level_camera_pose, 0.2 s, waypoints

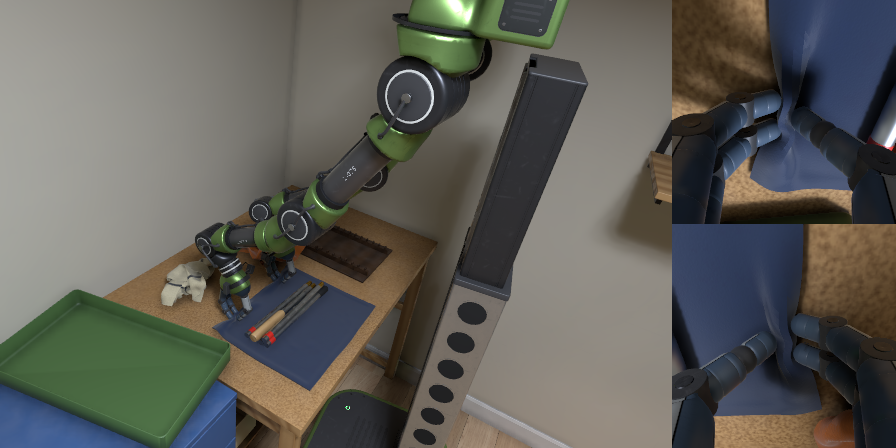R -64 921 1131, 2 100 -1, -87 2 49, 11, tips 0 -14 145, 12 14 146, -12 14 146. L -171 920 948, 2 100 -1, 87 -2 -50, 6, tips 0 14 146, 12 -11 147, -12 -9 147. Base. Camera 939, 7 52 85, 99 -13 0
R484730533502600499413502549011t500500500i500500500m500500500 L457730487502600499587498450006t500500500i500500500m500500500 B500500500

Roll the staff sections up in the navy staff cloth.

R485731532502600499413502549000t500504500i500495500m500496500 L458731487501600499587498450000t500498499i500506500m500507499
